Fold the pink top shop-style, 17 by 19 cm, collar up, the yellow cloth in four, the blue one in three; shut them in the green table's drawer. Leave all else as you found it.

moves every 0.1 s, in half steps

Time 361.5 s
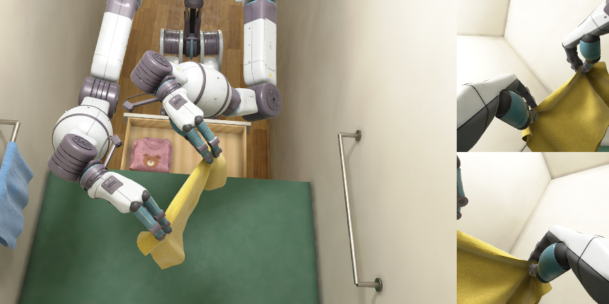C562 R486733323563562452543422455000t520551652i529567655m506569653e428791444 L512734371557563447466577554000t523446651i530425653m506432654e556790449

hold
hold
hold
hold
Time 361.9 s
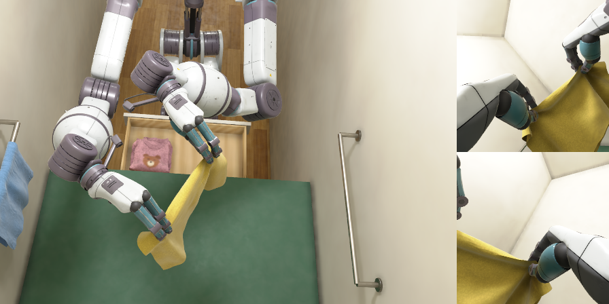C562 R486733323562562452543422455000t520551652i529567655m506569653e428791444 L512734371557563446466577554000t523446651i530425653m506432654e556790449

hold
hold
L500500500
hold
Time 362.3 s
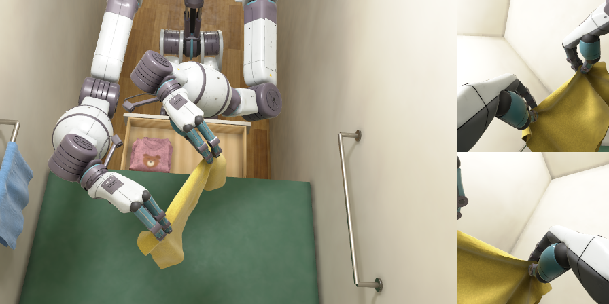C562 R486733323562562452543422455000t520551652i529567655m506569653e428791444 L512734371557563447466577554000t523446651i530425653m506432654e556790449

hold
hold
hold
R500518506500500502500 L504512508502502502500
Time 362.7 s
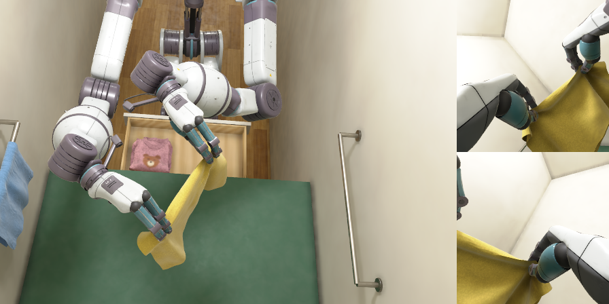C562 R486733323562562452543422455000t520551652i529567655m506569653e428791444 L512734371557563446466577554000t523446651i530425653m506432654e556790449

R500536512502500506500 L507528514
R499548514502498508500 L507540514504502504500
R497542516502498506500 L507542514506502504500
R495544516502498506500 L507542514506502504500
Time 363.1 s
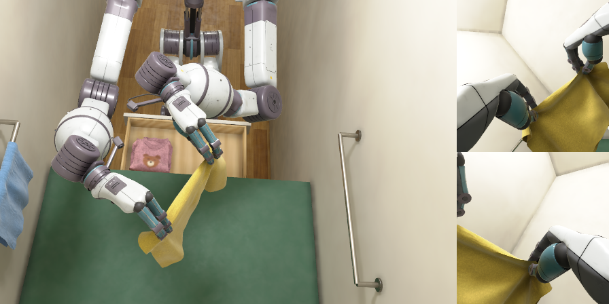C562 R486742326560565453547424455000t520551652i529567655m506569653e426797447 L513742374554566447465574557000t523446651i530425653m506432654e558796451

R495548518504498508500 L507548514506502504500e515532515
R497550518504498508500 L505548516506502504500
R497552520504498508500 L505550518506502504500
R497558522504498510500 L505554518506502504500
